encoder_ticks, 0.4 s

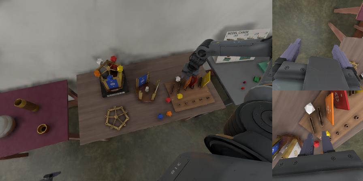R joints 69 91 -110 93 -49 -2 -21, 274 -604 196, 0 0 -100, -93 -38 0, 26. L joints -10 7 12 111 38 -105 7, 341 399 195, 1 0 -100, 82 -58 0, 94. Torso joints 638. Base. Camera 203 -41 956, 29 -28 -92, -69 -72 0
2829,3078,798,3104,1493,2027,1815,26,1930,2132,2184,3312,2483,852,2128,94,638,0,0,2048

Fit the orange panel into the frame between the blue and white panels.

2777,3077,776,2976,1564,2121,1738,26,1930,2133,2184,3312,2483,852,2128,94,638,0,0,2048
